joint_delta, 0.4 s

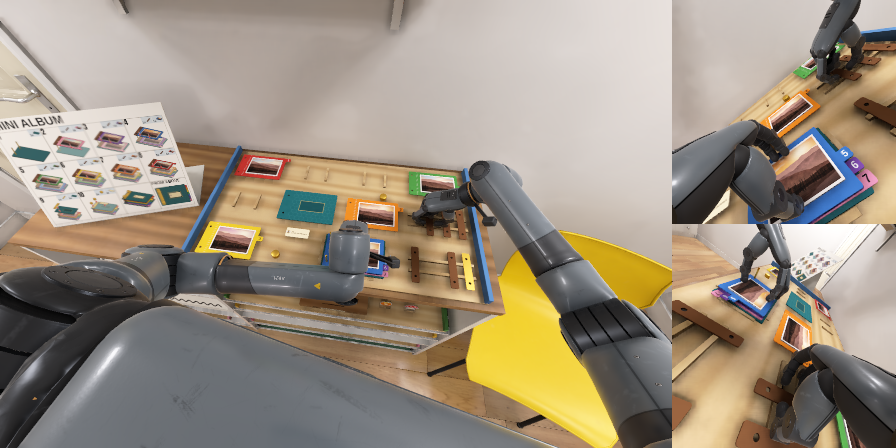R joints 42 28 -38 67 80 -72 -66, 608 -107 16, 0 0 -100, -1 100 0, 11, tips 17 27 108, 26 66 109, 6 43 74, -13 40 67. L joints 20 40 -67 122 -4 -88 88, 438 72 44, 0 0 -100, -98 -19 0, 58, tips 16 -11 124, 27 -83 125, 6 -86 125, -16 -80 121. Torso joints 762. Base. Head 19 56. Camera 118 23 644, 53 18 -83, 32 -95 0

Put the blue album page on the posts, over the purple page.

R500500500500500500500494t500503500i499492500m500500500r500500500 L500500500500500500500510t501506500i500495500m500498500r499492500 B500500500 E501500
